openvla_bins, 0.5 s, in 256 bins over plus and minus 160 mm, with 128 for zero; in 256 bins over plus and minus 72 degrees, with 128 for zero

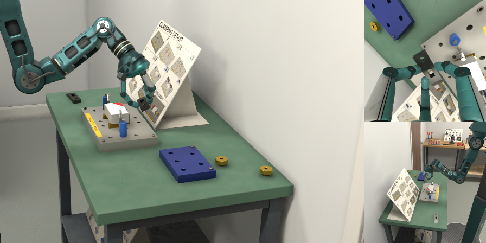R -112 -66 1856, 31 87 39, -66 -11 74, 28, tips 0 -18 149, 26 15 153, -16 9 149. Base. Camera 787, 3 -92 -38

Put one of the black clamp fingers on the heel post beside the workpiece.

83 135 123 123 109 153 22 128 128 128 128 128 128 127 128 128 128 128 128
